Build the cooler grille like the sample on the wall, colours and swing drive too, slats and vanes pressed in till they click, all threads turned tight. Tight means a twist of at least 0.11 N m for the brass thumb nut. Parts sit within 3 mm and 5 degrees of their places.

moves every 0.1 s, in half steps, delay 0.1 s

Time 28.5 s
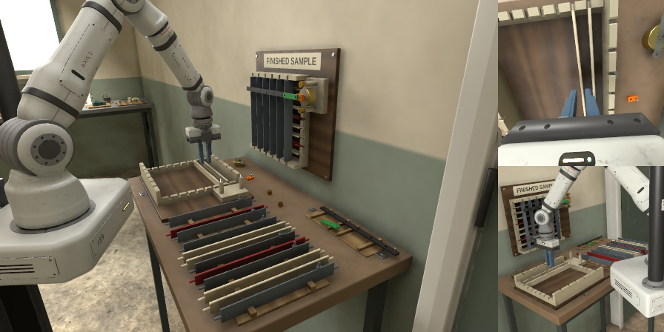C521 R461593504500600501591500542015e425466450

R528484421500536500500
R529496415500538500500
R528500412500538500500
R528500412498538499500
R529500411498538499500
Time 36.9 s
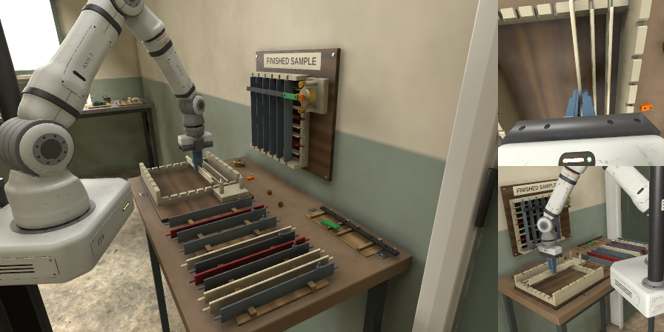C521 R453602507500600500588500548004e424470456

hold
hold
R499506497
R500512496
R501516498
R502516501
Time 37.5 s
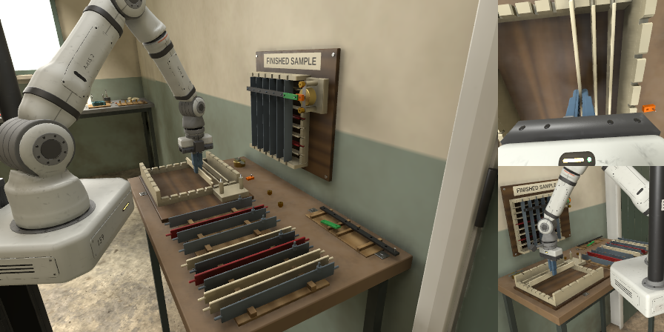C521 R453604506500600500588500548004e424470457

R500516500
R500516500
R500514500
R500514500
R500512500
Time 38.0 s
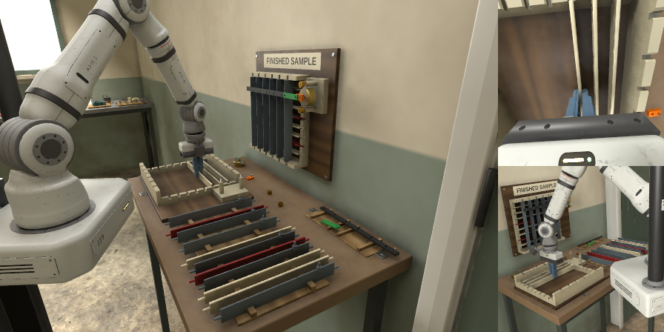C521 R453608506500600500588500548004e426473459

R500514500
R500516500
R500514500
R500510500
R500506500
R500504500
R500502500
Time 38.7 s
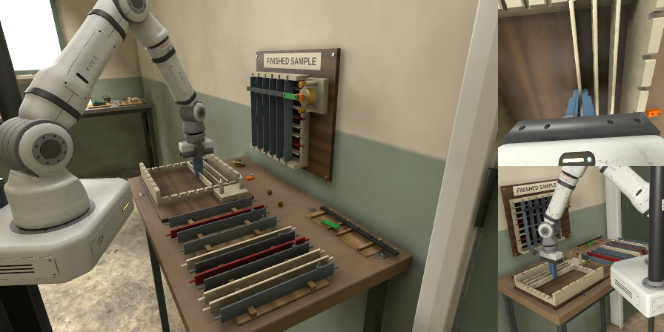C521 R453608506500600500588500548004e426473459

R500500500
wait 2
R500500500499500502511
hold
R500500500500500500500
hold
R500494500
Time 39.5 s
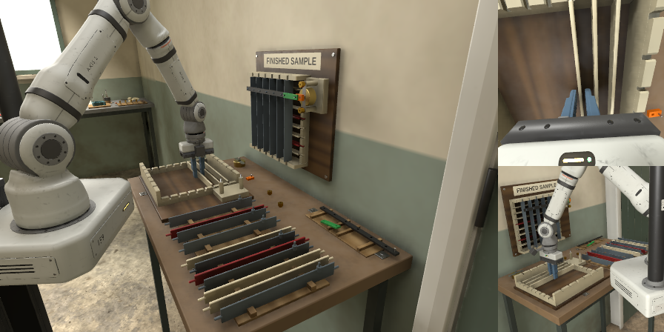C521 R453608506500600500588500548015e426473459

R500482500
R500468496500502500500
R504454486500506500500
R510460471500516500500
R517478455500526500500
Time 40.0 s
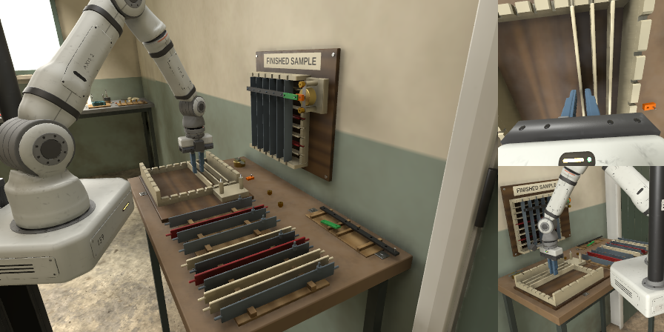C521 R453602505500600500589500546015e424469455

R522494443500534500500
R522498439500536500500
R522500439500536500500
R522500439500536500500
R522500439500536500500
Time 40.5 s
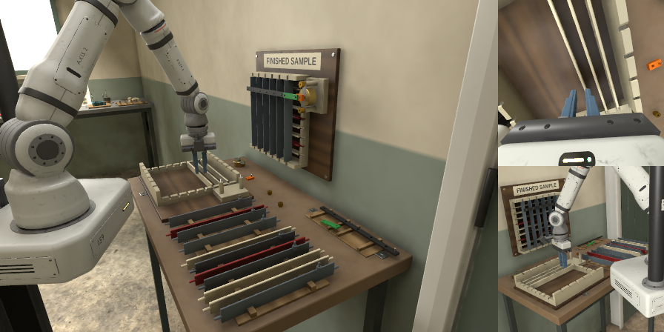C521 R458599491500600501598500518015e426464446

R522500439497536501500
R522500439497536501500
R522500439500534500500
R521500436500534500500
R523500437498536499500
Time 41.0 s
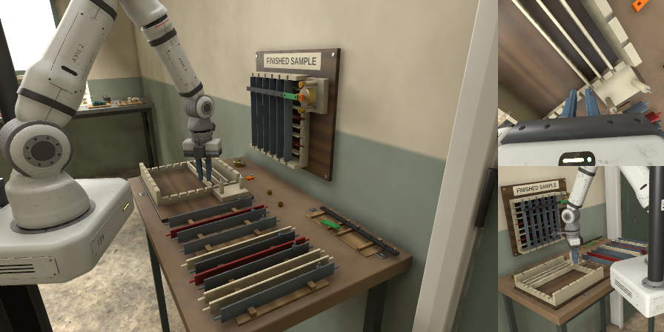C521 R465599474500600501599501485015e429461438

R524500440498536499500
R522500439500536500500
R520500438500536500500
R520500438498536499500
R524498440498536499500
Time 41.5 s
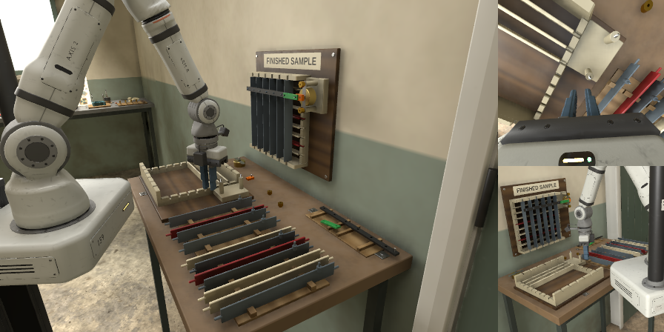C521 R470599457500600501588501453015e432459429

R522498439500536500500
R522500439500534500500
R522500439498534499500
R522500439498536499500
R522500439500536500500
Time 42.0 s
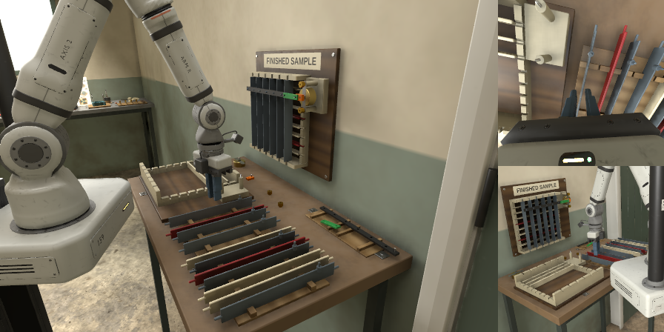C521 R477599439500600500566500424015e436458419

R517504447500530500500
R512508463498522499500
R508512479497514501500
R504516489
R503514495
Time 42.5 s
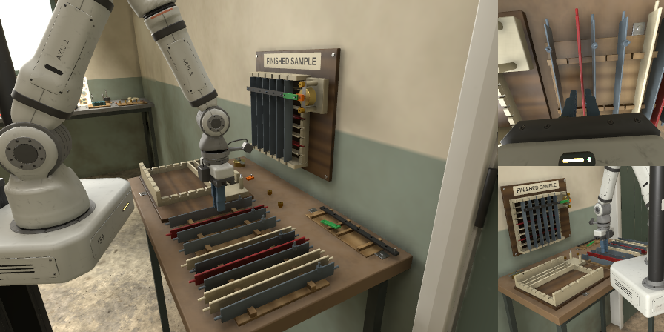C521 R481601428500600500548500412015e439459415

R501508498
hold
hold
hold
R499510502501500498500
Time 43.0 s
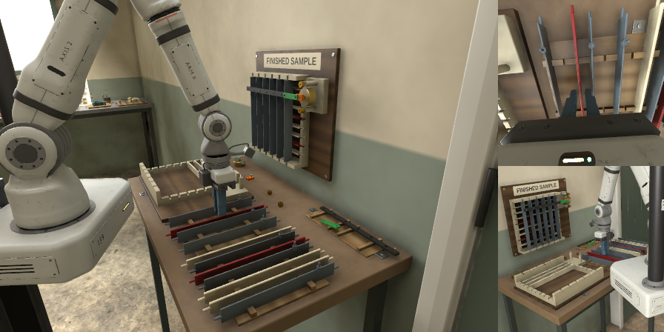C521 R481603428500600500548500412015e441460415

R497522501
R499530502
R500530500
R500524500
R500516500
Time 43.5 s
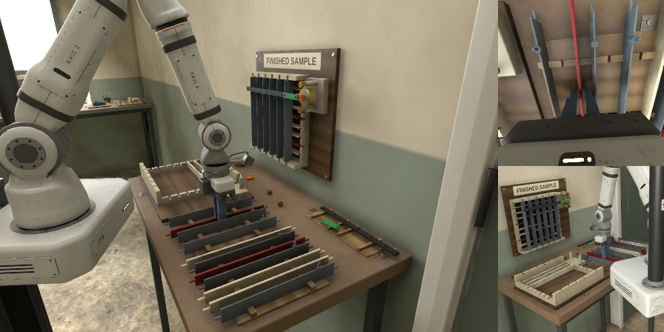C521 R481609428500600500548500412015e445463417

R500508500
hold
R500500500
hold
hold
R500500500500500500485
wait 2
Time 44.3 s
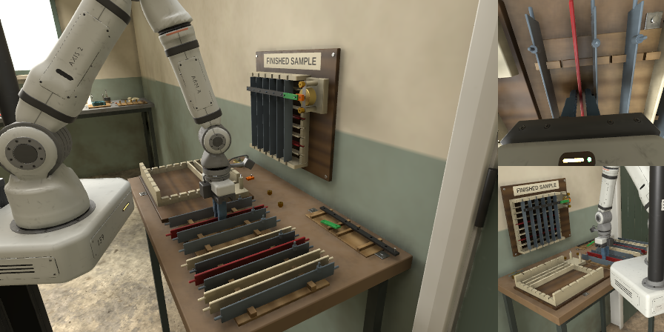C521 R481611428500600500548500412015e447465417

hold
hold
hold
R500492500
R500480500
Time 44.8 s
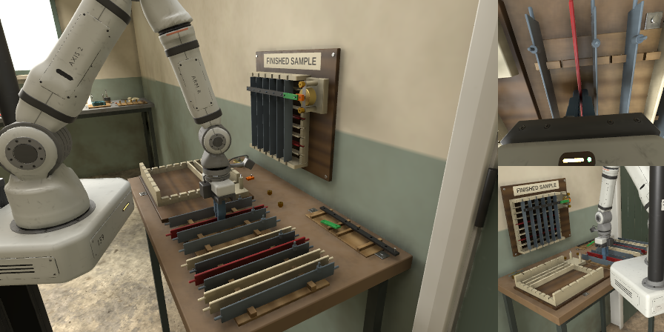C521 R481611428500600500548500412004e447465417

R498458499
R497430501
R495418509500496500500
R489420523500490500500
R483440537499482502500
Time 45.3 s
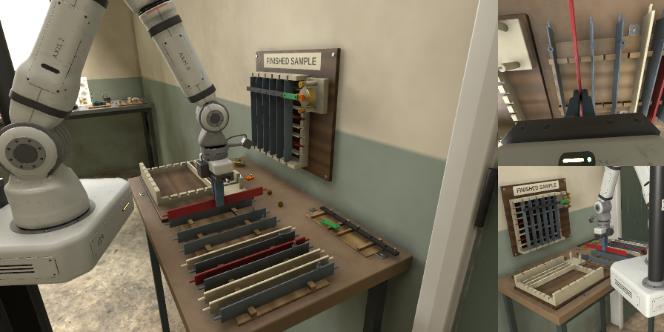C521 R480595429501600500549500413004e436457414

R480466546501472503500
R477486551502464501500
R476496558500462500500
R472498560500462500500
R473500563502462501500
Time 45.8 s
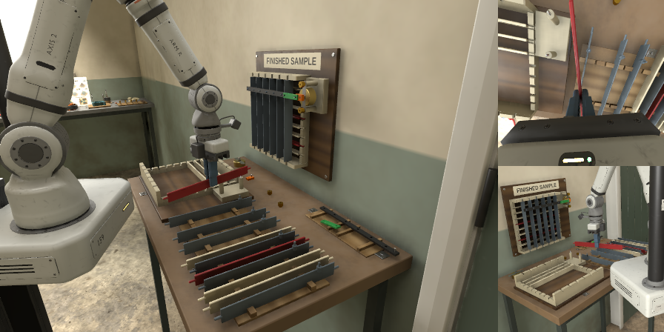C521 R474588443500600500572500431004e426453417

R473500563503462499500
R471500562500464500500
R471498562500464500500
R471500562502462501500
R472500560502462501500
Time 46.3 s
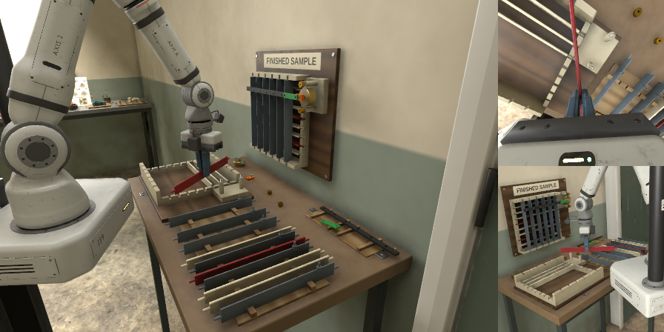C521 R466588460500600500592500460004e423454424

R474500561502464501500
R473500563500464500500
R471500562500462500500
R471498562502462501500
R472500560502464501500
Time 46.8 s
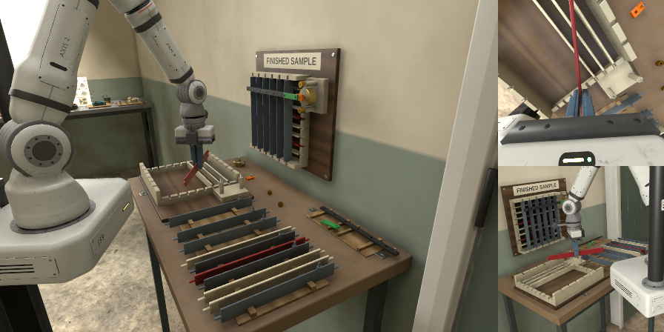C521 R459588477500600500600500494004e421456432

R472500560500464500500
R471500562500462500500
R472500560502462501500
R473502558502464501500
R476510553500464500500
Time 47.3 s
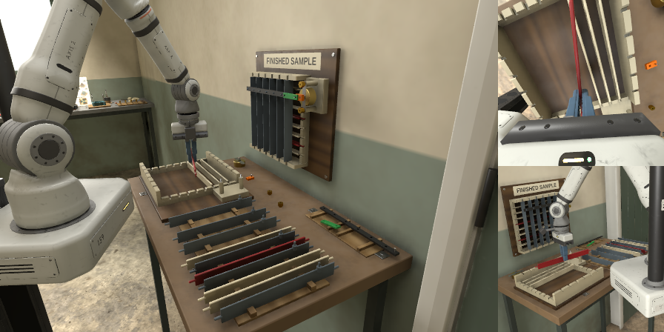C521 R451589493500600500596500529004e418458441

R479524548500468500500
R483538537502476501500
R489552523
R496550511
R500536504501500498500
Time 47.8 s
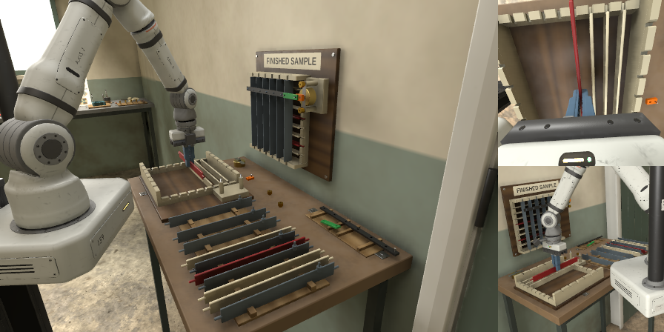C521 R446598503499600500588500548004e419464451

R500518500
R498508499
R500504500
R500502500
hold
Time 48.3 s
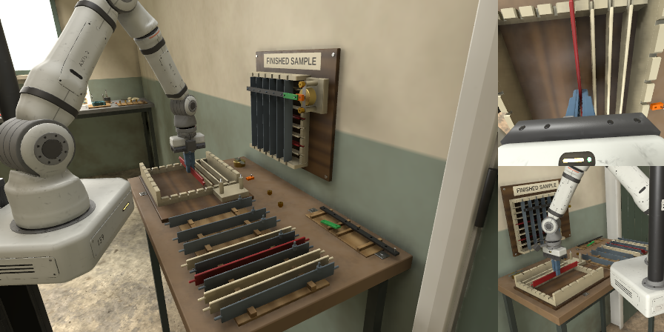C521 R447602503500600501588500548004e421467454

hold
R500506500
R500514500
R500516500
R500516500
R501514498
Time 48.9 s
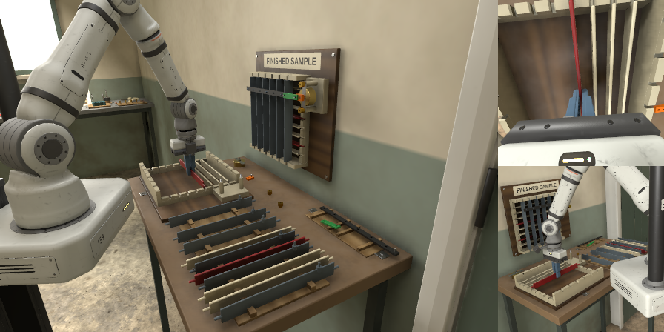C521 R446605503500600501588500548004e421468456

R500516500
R500516500
R500514500
R500510500
R500512500
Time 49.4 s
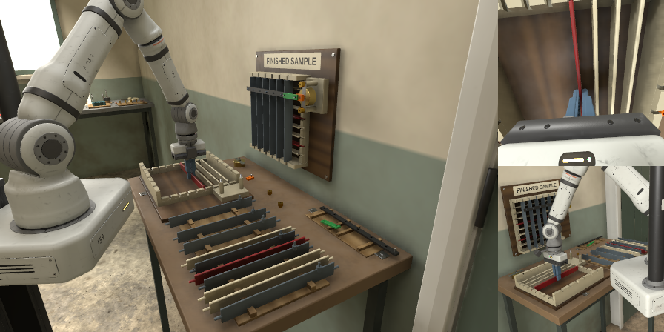C521 R447608503500600501588500548004e423471458

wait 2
R500508500
R500504500
R500500500
R500498500
hold
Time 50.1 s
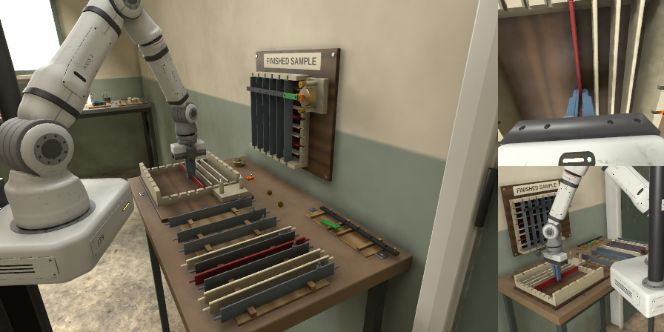C521 R447608503500600501588499548004e422471458

hold
R500498500500500500511
hold
hold
R500498500
R500492500
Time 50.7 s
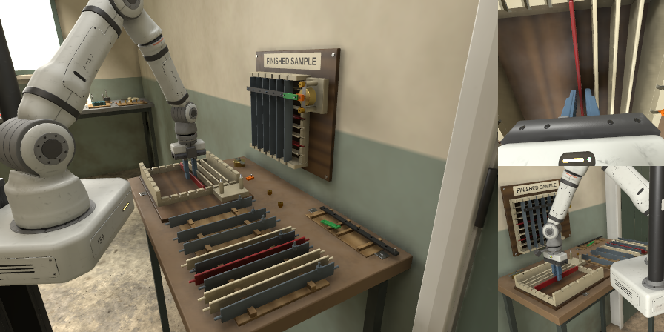C521 R447608503500600501588499548015e422470458

R500480500
R503466490499504502500
R509456477499510502500
R522460455500520500500
R533480431500530500500
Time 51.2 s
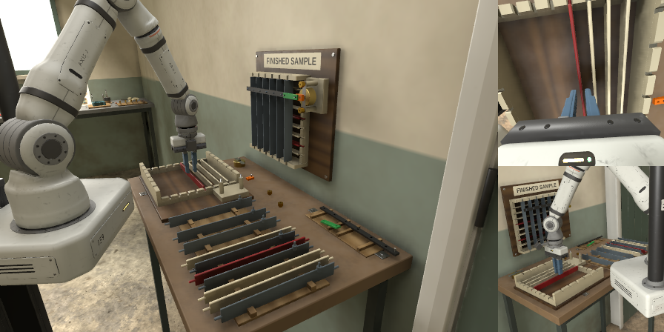C521 R448600500500600501590500543015e421466453

R541496415500536500500
R544502412500538500500
R543500411498538499500
R543500411498538499500
R543500411498538499500
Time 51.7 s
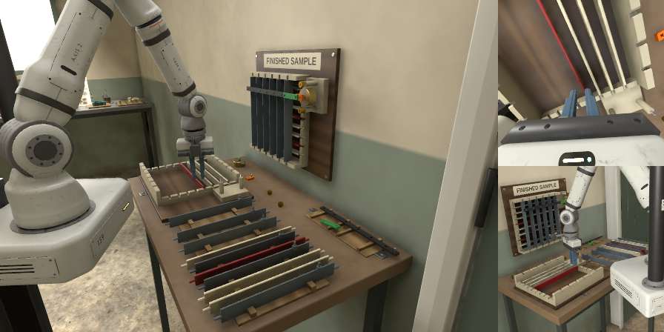C521 R459599477500600501599500511015e426461441

R543500411500538500500
R542500413500538500500
R543500411498538499500
R543500411498538499500
R543500411498538499500
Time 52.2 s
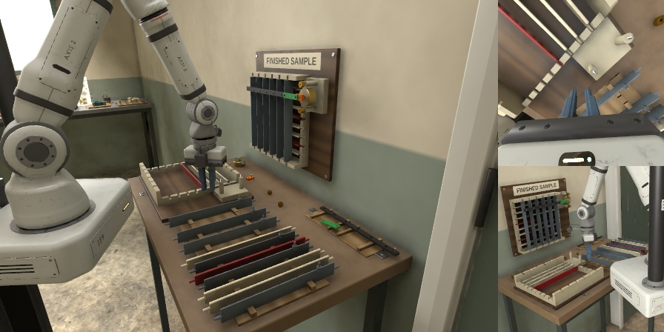C521 R471599453500600501597500475015e432459428

R543500411498538499500
R542500413497538501500
R542498413499538502500
R544500412500538500500
R543500411498538499500
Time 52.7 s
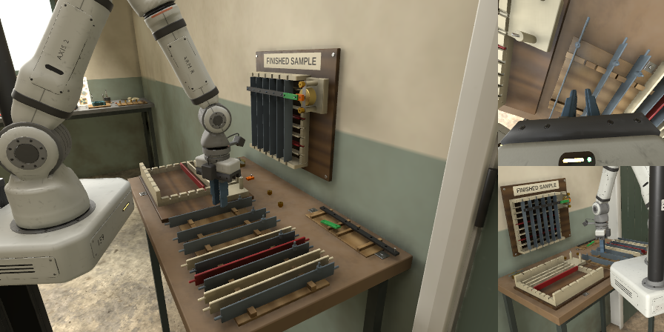C521 R483599427500600501580501440015e439459413

R543500411498538499500
R543500411498538499500
R544500412498538499500
R538502423498534499500
R528506440498528499500
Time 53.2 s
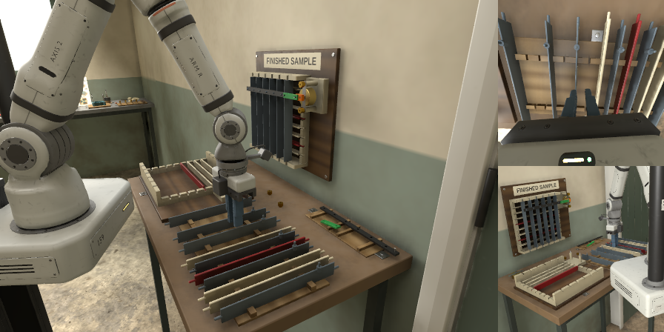C521 R493599405500600501557500418015e443460403

R519510460498518499500
R509516480
R504516493500502500500
R503510499
hold
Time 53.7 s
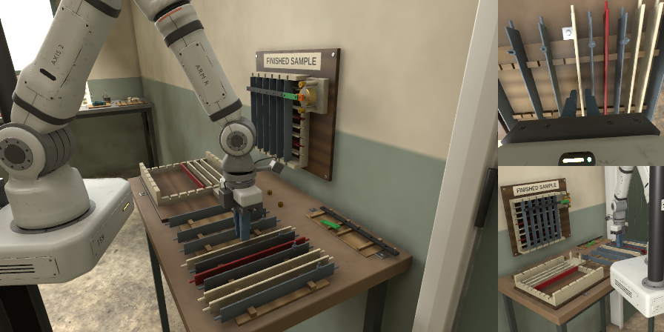C521 R497603398500600500547500412015e448463398

hold
hold
R499510502
R499522502
R500530500
R500530500
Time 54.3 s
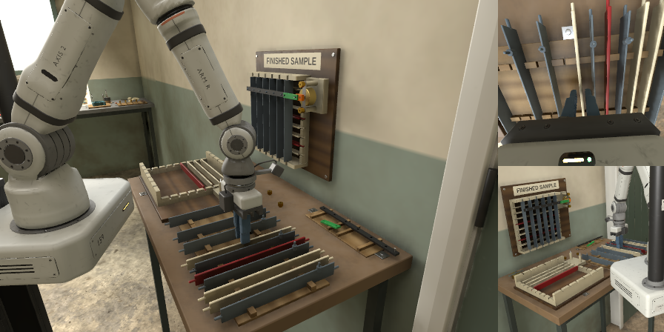C521 R497606398500600500547500412015e451466399

R498524499
R500516500
R500508500
hold
R500500500
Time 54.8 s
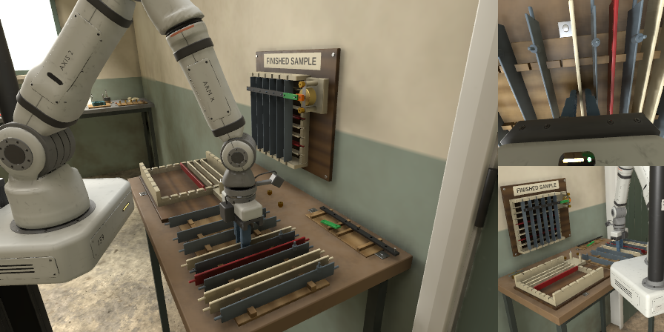C521 R497611398500600500547500412015e454468398

hold
hold
R500500500500498500485
hold
hold
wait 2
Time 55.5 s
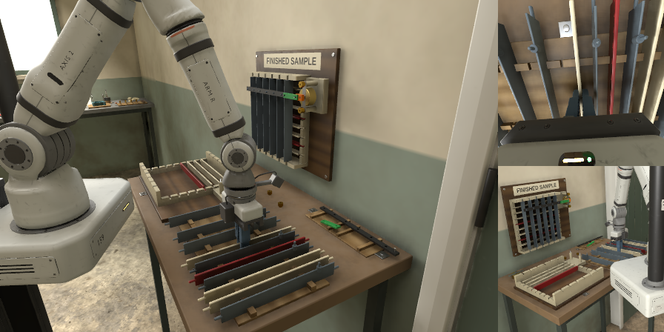C521 R497611398500600500548500412005e454468398

hold
R500492500
R500480500
R498456499
R497430501
R494416510500498500500
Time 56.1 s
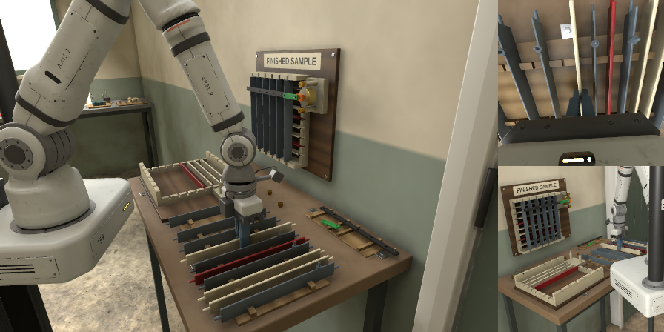C521 R497606398500600500548500412004e451466398

R484420528499492502500
R473440547499482502500
R465466563500470500500
R459486573502464501500
R455496580502462501500
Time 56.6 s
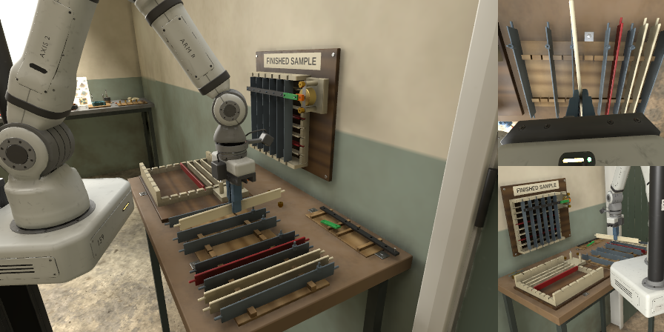C521 R492589407500600499559499419004e435456403

R453500584500462500500
R453502584500462500500
R453500584502464501500
R453500584502464501500
R453500584502462501500
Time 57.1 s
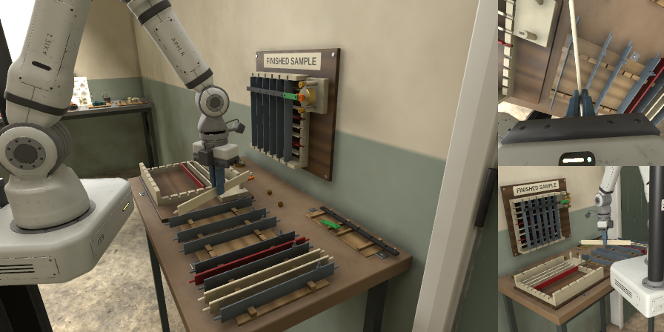C521 R480588430500600499583499445004e428453412

R453500584502462501500
R454500582502462501500
R453500584502462501500
R453500584502464501500
R453500584502464501500
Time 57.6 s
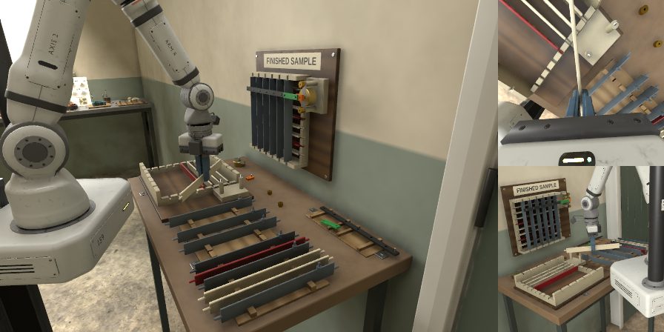C521 R467588452500600500597500477004e422453422

R453500584502462501500
R453500584502462501500
R453500584502464501500
R453500584500464500500
R453500584500462500500
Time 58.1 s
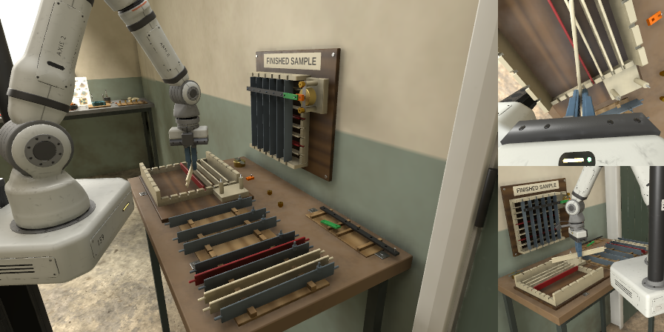C521 R454588475500600500599500511004e418455432

R453500584502462501500
R458510575502464501500
R464524565502468501500
R474540548502476501500
R486552529
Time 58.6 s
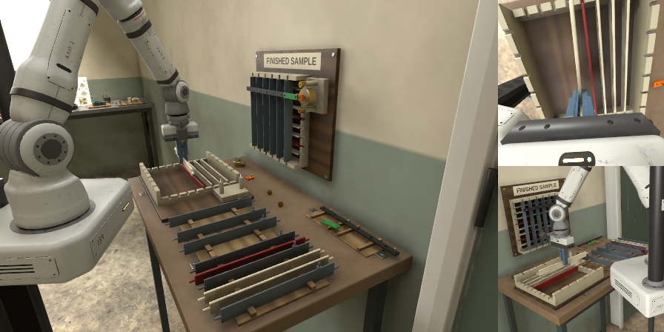C521 R442591496500600500590500544004e415459444

R493550512
R497536505
R499520502
R500510500
R501504498
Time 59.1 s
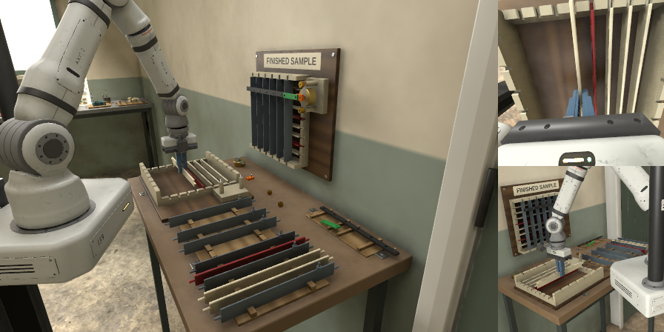C521 R440602500500600501588500548004e417465453

hold
hold
hold
R500506500
R502512501
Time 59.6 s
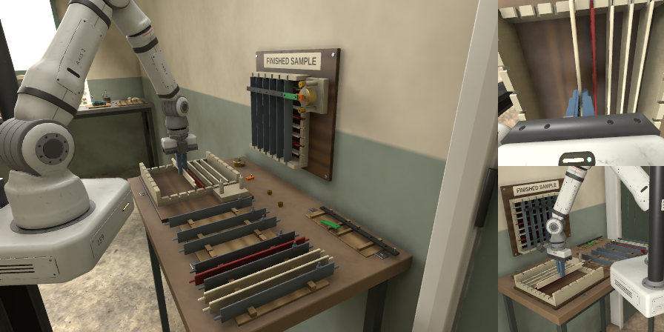C521 R440602500500600501588500548004e418465453

R502516501
R500516500
R500514500
R500514500
R500516500
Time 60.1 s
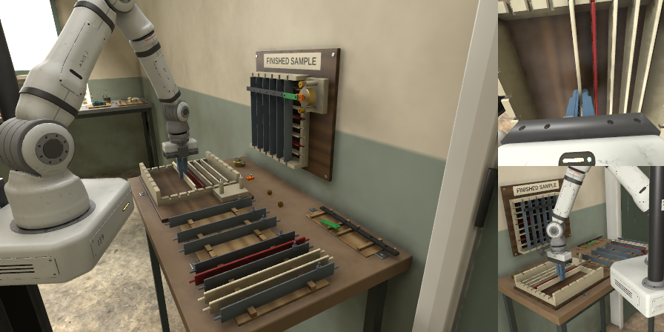C521 R440607500500600501588500548004e419468456

R500516500
R500512500
R499510502
R499512502
R499510502
R499506502
R499502502
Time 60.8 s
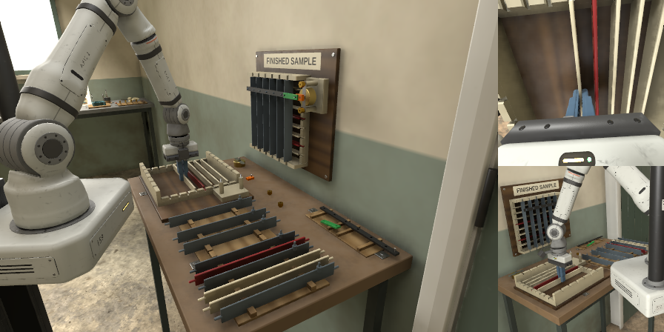C521 R440608500500600501588500548004e420469457

R499500502
R499498502
R499496502
hold
hold
R500500500
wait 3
R500500500500500500511
hold
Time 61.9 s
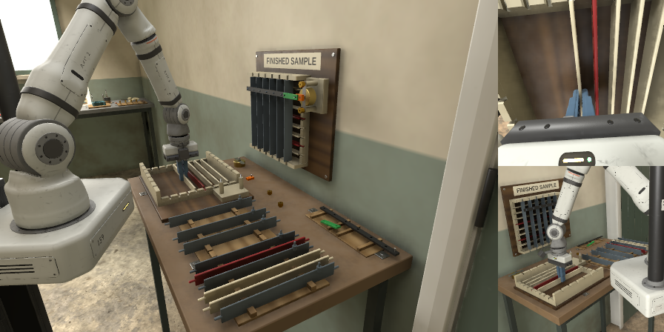C521 R440608500500600501588500548004e420469457

hold
hold
R500494500
R500480500
R503466495500502500500
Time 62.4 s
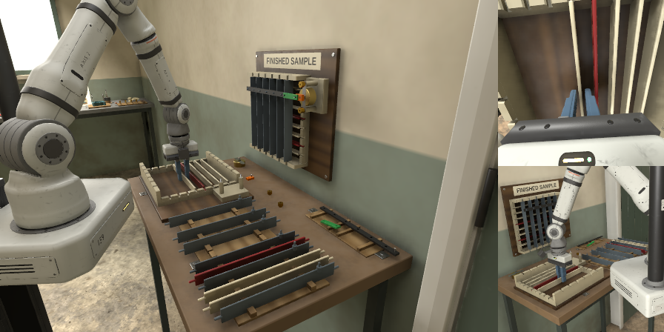C521 R441608500500600500588500548015e419468457

R510456478500508500500
R525458457500516500500
R540476428500524500500
R550494411500532500500
R554500404498536499500
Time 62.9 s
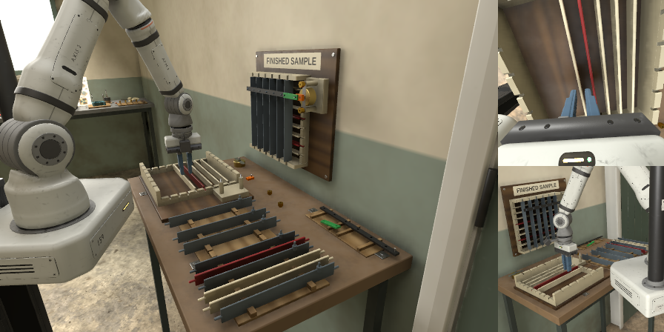C521 R447599488500600501594500535015e419462446

R554498404498536499500
R554500404498534499500
R555500402500534500500
R555500402500536500500
R555500402498536499500
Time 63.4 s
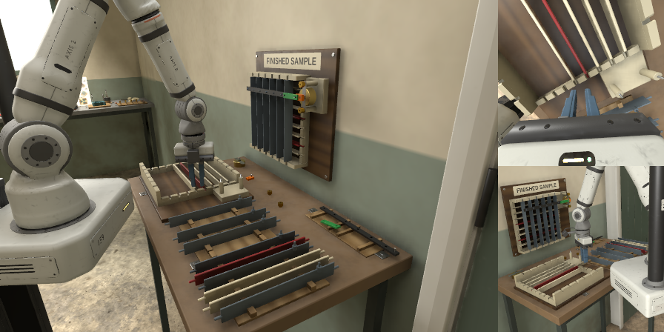C521 R462599462500600501600500503015e427458433

R554500404498534499500
R556500405498534499500
R555500402498536499500
R555500402498536499500
R555500402498534499500
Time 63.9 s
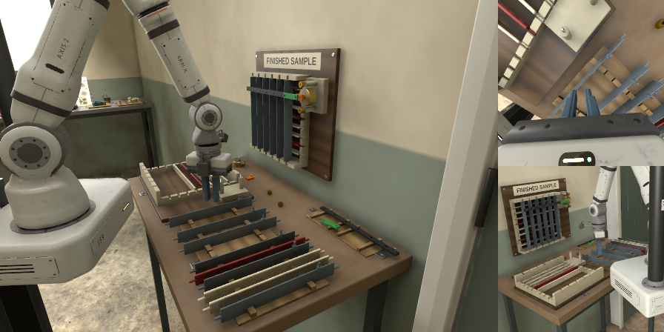C521 R476599436500600501595500470015e434458419

R557500403498534499500
R557500403498536499500
R557500403497536501500
R557500403497534501500
R557498403498534499500
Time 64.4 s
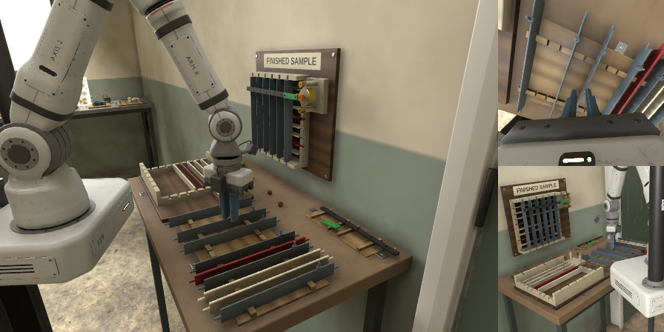C521 R491599410500600500581500441015e441459406

R555498402500536500500
R555500402500536500500
R557500403498534499500
R552502412498532499500
R539506430498526499500
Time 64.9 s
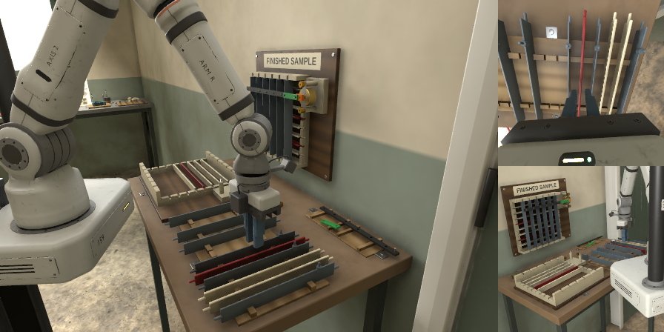C521 R505599383500600500558500418015e449464392

R528510452498520499500
R515514474
R505516491
R501512498
hold
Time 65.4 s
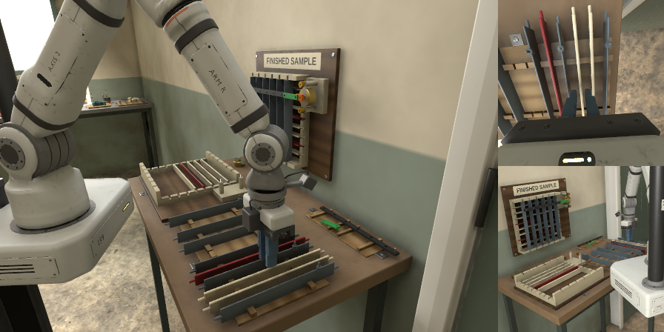C521 R510602374500600500548500412015e454469386

hold
R498512499
R498524499
R498532499
R500530500
